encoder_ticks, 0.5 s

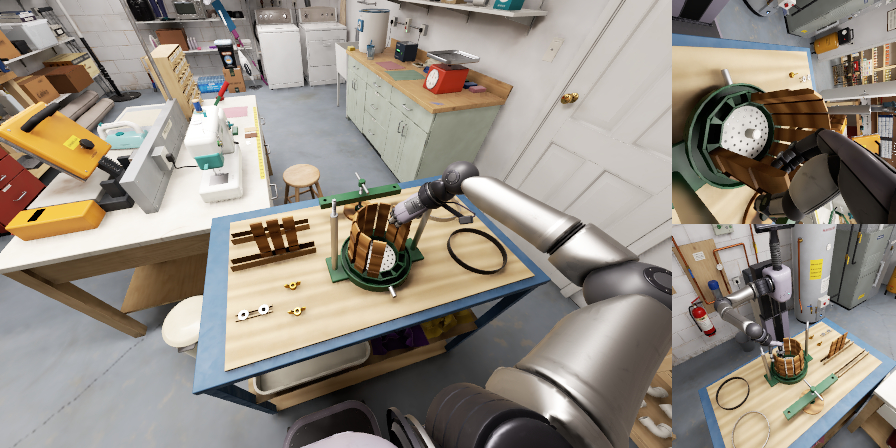R joints 113 79 66 95 -63 -63 -95, 500 -321 1032, 44 -17 -88, -4 98 -21, 28, tips 12 7 104, 18 48 105, 3 48 105, -8 34 56. Torso joints 828. Base. Head -16 47. Camera 127 -25 1500, 65 -18 -73, -27 -96 0
3331,2947,2803,3127,1332,1331,970,28,12,7,104,18,48,105,3,48,105,-8,34,56,828,0,0,2048,1868,2585

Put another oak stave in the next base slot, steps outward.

3451,2793,2818,3118,1276,1242,1396,28,11,7,104,18,47,105,3,48,105,-8,35,55,828,0,0,2048,1868,2585
